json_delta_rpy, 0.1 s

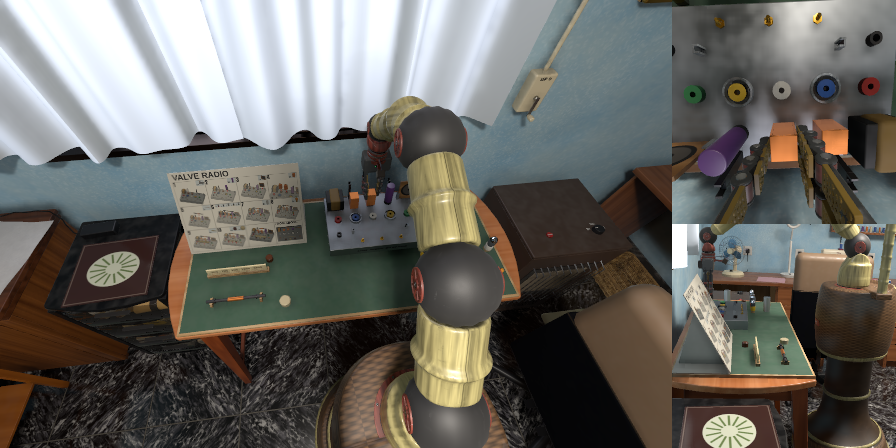R 727 -121 135, -1 1 -100, 11 99 1, 31. Base. Camera 51 173 959, 56 -13 -82, -23 -97 0

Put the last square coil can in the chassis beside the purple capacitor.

{"arm": {"position": {"x": 0.2, "y": 0.2, "z": -2.4}, "grip": 0.17}}
